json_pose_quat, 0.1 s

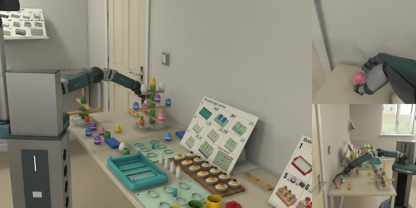R 704 -520 46, 48 13 -87, 26 -96 0, 50, tips 15 15 124, 21 80 125, 4 79 125. Base. Camera -1740 -618 745, 96 1 -27, 2 -100 3
{"arm": {"position": [0.704, -0.520, 0.046], "rotation": [0.035, -0.958, -0.128, -0.255], "gripper": 0.050, "thumb": [0.015, 0.015, 0.124], "index": [0.021, 0.080, 0.125], "middle": [0.004, 0.079, 0.125]}, "base": [0.000, 0.000, 0.000]}

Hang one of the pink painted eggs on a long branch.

{"arm": {"position": [0.708, -0.520, 0.030], "rotation": [0.034, -0.957, -0.128, -0.256], "gripper": 0.040, "thumb": [0.015, 0.020, 0.124], "index": [0.021, 0.075, 0.125], "middle": [0.004, 0.075, 0.125]}}
